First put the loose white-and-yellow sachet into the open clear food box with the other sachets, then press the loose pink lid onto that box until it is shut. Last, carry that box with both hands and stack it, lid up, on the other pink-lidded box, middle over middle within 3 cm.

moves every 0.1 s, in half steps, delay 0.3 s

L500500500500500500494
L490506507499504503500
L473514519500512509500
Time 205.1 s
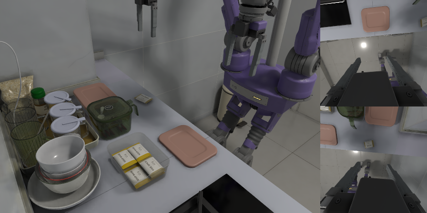C533 R488568482500600500440500580080e569528541 L561574416500600500440500580080e640517483

L457522531501520513500
L445530539500524515500
L436534543500528520500
L436534543500530520500
L436532543500530520500
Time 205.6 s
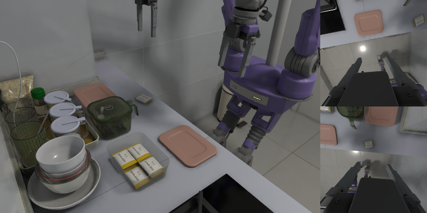C533 R488569482500600500440500580080e569528541 L551580423490599501454495589074e641517484

L435534545500528520500
L437534545500528520500
L436534543501528522500
L436534543501530522500
L437534545500530520500
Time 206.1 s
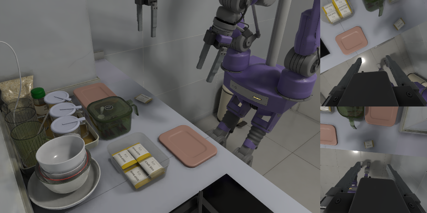C533 R488568482500600500440500580080e569528541 L533589435472596506482489598074e639517485

L435534545500528520500
L434534544500528520500
L436534543502530519500
L436534543502530519500
L437534545500528520500
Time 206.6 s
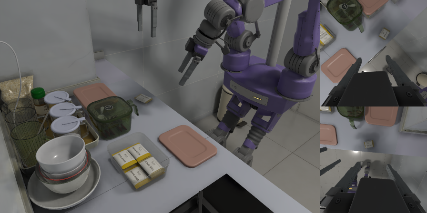C533 R488568482500600500440500580080e569528541 L515599447458589516512488599074e633519483

L439534544500528520500
L443538539500528520500
L448546535500528520500
L456554529500528520500
L467562524500530520500
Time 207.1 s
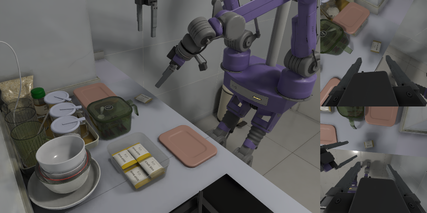C533 R488568482500600500440500580080e569528541 L500608457449582528537492592074e622525479

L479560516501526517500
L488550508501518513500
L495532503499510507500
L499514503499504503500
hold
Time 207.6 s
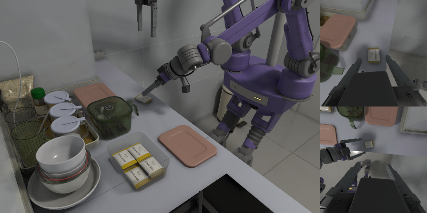C533 R488569482500600500440500580080e569528541 L492623463445573541559499581074e611533474

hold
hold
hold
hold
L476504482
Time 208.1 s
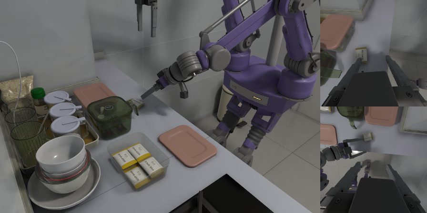C533 R488569482500600500440500580080e569528541 L492625463445572542561500580074e610534474

L454508466
L449510462
L457510469
L466518489
L474526510
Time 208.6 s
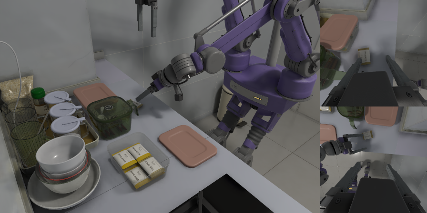C533 R488569482500600500440500580080e569528541 L484626458445572542561500580074e605540471

L479528516
L483524515500500500462
L487516510
L494508505
hold
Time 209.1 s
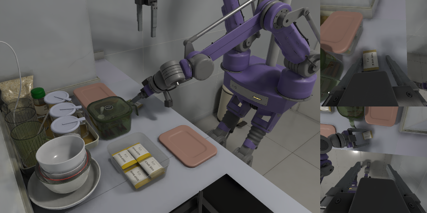C533 R488569482500600500440500580080e569528541 L477632459445572542561500580074e599547470

hold
hold
hold
hold
hold
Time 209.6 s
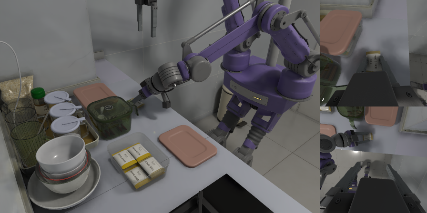C533 R488568482500600500440500580080e569528541 L476633459445572542561500580037e598548470

hold
L500468496500490500500
L500434491500480500500
L504410489500472500500
L503400483500466500500
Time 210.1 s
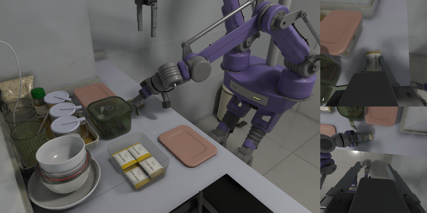C533 R488569482500600500440500580080e569528541 L476631459444572540558500581036e599546470

L505406469500462500500
L508424450501462502500
L515446427501462502500
L519466408500462500500
L520482396500464500500
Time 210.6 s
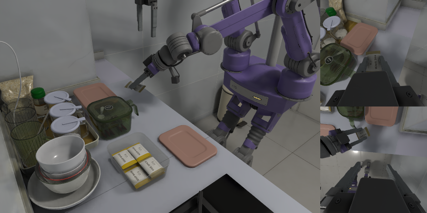C533 R488568482500600500440500580080e569528541 L477606451434572521530500595036e611533476

L521492389500464500500
L523496384498462501500
L522496384498462501500
L519502388500462500500
L517512389500462500500
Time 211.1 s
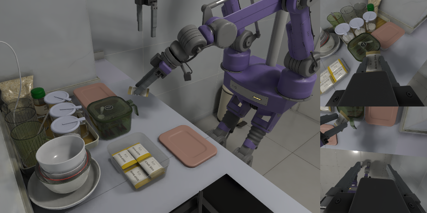C533 R488569482500600500440500580080e569528541 L483601423431572497495500600036e615531473

L513522389500462500500
L508530393500464500500
L502540395498464501500
L500548403498464501500
L499542421500470500500
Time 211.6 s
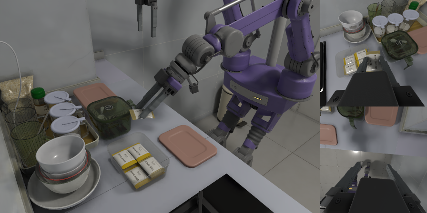C533 R489568482500600500440500580080e569528541 L488606390437572471458499591036e612537465

L498532444499478498500
L500518471499488498500
hold
L500500500
hold
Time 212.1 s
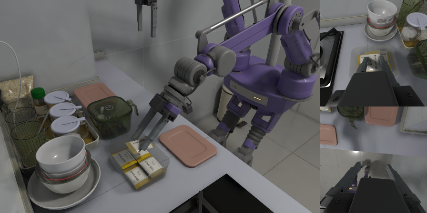C533 R488569482500600500440500580080e569528541 L487615374444572459441500580036e605547459

hold
hold
hold
L498522501
L494544501
L494550501
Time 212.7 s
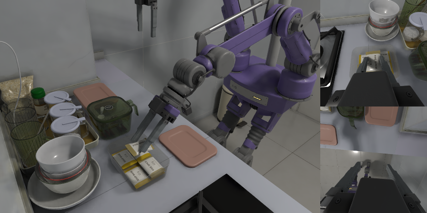C533 R488569482500600500440500580080e569528541 L487615374444572459440500580036e605548459

L494544501500500500522
L496528502
L500514500
L500506500
hold
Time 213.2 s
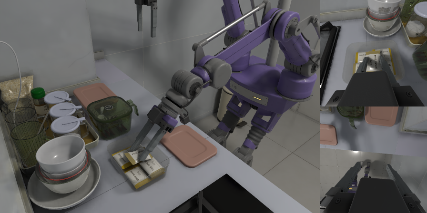C533 R488569482500600500440500580080e569528541 L486625374444572458440500580048e602552457

L500500500
hold
hold
hold
R507518481496500506460 L503472503
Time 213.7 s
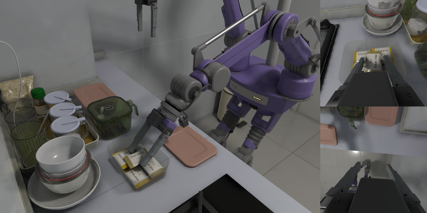C533 R488568482500600500440500580080e569528541 L486627374444572459440500580058e602552457

R512536459491500513460 L511444504500500500460
R520550442488500517460 L536440501498500501460
R524558432485500520460 L564454495499500503460
R524564427484500523460 L585476488501500502460
R524564427484500523466 L598492483500500500470
R522564428483500521500 L603498484
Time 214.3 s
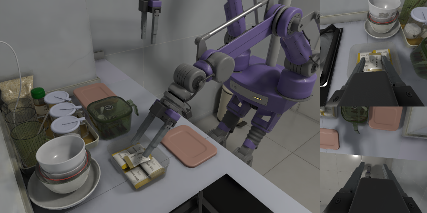C533 R491577472490599493441500580041e577523544 L491616374444571458440500580037e609543460

R522564428481500522500 L603500485500500500500
R522564428482500524500 L602504488
R524562427484500523500 L600510493500500500500
R524562427485500520500 L592528508
R522564428483500521500 L579544523500500500500
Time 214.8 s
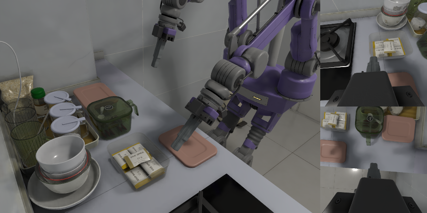C533 R499597450467591476441500580000e584520545 L521614370443571458440500580000e623530464

R522564428483500521500 L559544528
R523564430483500521500 L540534524
R522562433485500520500 L519520513
R519556436487500519500
R515542451489498514500
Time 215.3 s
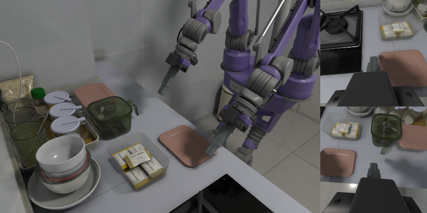C533 R504613433451580464441500581000e583524536 L540623375443570458441500580000e630525467

R512528468493498508500
R505514487497500503500
hold
R500500500 L500500500
hold
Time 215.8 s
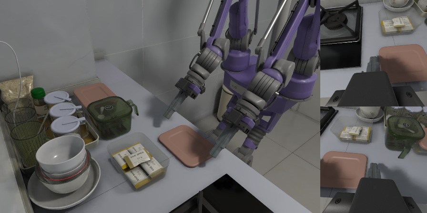C533 R509625419441568456440500580000e581530526 L541625376443571458440500580000e630525467

R500504500 L500504500
R499524498 L498524501
R499542494 L496544500
R501542493 L494544501
R503530492 L495530504
R507514490 L494514511
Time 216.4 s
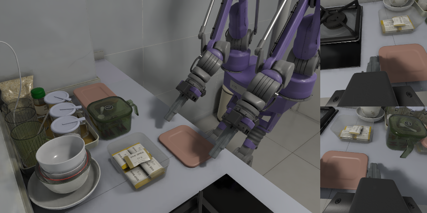C533 R509629419441568456440500580000e580532523 L541629376443571458440500580000e628527465

R510504489 L492504512
R507500490 L493500510
R504496494 L494496507
R504474494 L494474505
R503446492 L493446503
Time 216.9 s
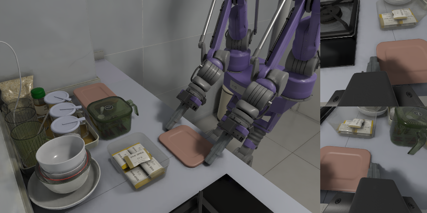C533 R510634417441568457441500581000e580535520 L539634377443571457440500580000e626528464

R498422490 L490422502
R489414485 L479414497
R464434470 L454432482500502500500
R440460455498498496500 L429460466
R424484445 L415482458501502497500
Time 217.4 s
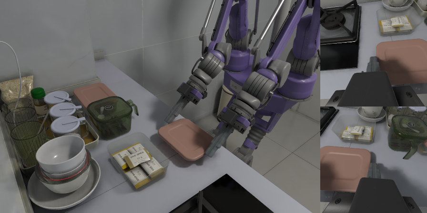C533 R509621416441569457441499581000e582530526 L538621377444571457440501580000e631524469

R421496444497498497500 L411492455
R419500445496500495500 L412496457502500499500
R422500446 L412498457502500499500
R425504447498498496500 L415504458499502498500
R431510450 L421508462
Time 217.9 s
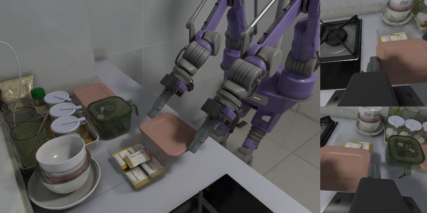C533 R490614405443570458441501581000e573541516 L519613366446572457440503580000e620534460

R444512460497498497500 L434510471502502499500
R462510469 L451510481
R480506481 L472506493
L487500501
L494498505
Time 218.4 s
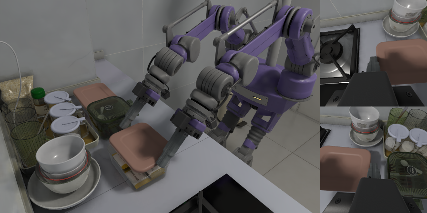C533 R471616393445572458441503581000e563564506 L500615354448574458441504580000e607552450

hold
hold
R506506493 L495506504
R506514493499500498500 L495516504
R506516493 L495518503
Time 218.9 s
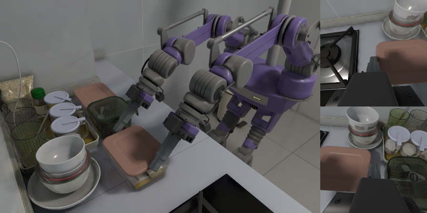C533 R469617392445571457441503581000e562566505 L498615353447574457441504580000e607553450

R506512493 L495514504
R511506495 L500508504
R517502494 L505502506
R521500493 L511500506
R521500493 L513500505
